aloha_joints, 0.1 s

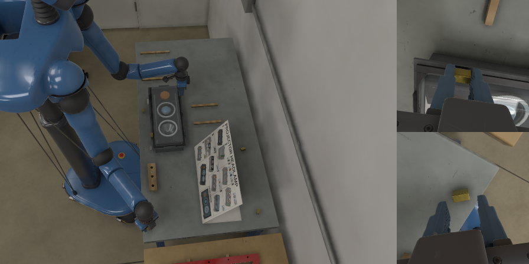R joints 57 4 93 0 -97 -4, 286 -537 49, 0 -1 -100, -80 -61 1, 40. L joints -4 13 93 1 -106 5, 509 181 108, 0 -1 -100, 0 -100 1, 23. Torso joints 784. Base. Camera 382 -954 1587, 11 50 -86, 99 -13 6
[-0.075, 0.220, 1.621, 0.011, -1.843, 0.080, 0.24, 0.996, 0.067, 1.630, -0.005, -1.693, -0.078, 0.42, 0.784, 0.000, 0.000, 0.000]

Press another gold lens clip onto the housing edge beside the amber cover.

[-0.072, 0.218, 1.599, 0.011, -1.822, 0.076, 0.01, 0.993, 0.067, 1.630, -0.007, -1.694, -0.074, 0.42, 0.784, 0.000, 0.000, 0.000]
